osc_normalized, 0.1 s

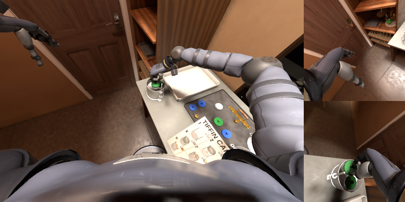R 561 -27 976, 0 0 -100, 8 100 0, 2, tips 15 35 124, 16 59 125, 7 45 62, -10 42 56, -22 42 51. L 480 401 1242, 0 0 -100, -100 0 0, 96, tips 15 12 123, 21 -106 124, 4 -106 125, -13 -107 122, -28 -104 102. Base. Camera 118 0 1485, 51 0 -86, 0 -100 0

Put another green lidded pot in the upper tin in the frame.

[0.003, -0.002, -0.027, 0.000, 0.000, 0.000, 1.00, 0.000, 0.000, 0.000, 0.000, 0.000, 0.000, 0.000, 0.000, 0.000, 0.000, 0.000, 0.000, 0.000, 0.000, 0.000, 0.000, 0.000, 0.000, 0.000, 0.000, 0.000, -1.00, 0.000, 0.000, 0.000, 0.000, 0.000, 0.000, 0.000, 0.000, 0.000, 0.000, 0.000, 0.000, 0.000, 0.000, 0.000, 0.000, 0.000, 0.000]
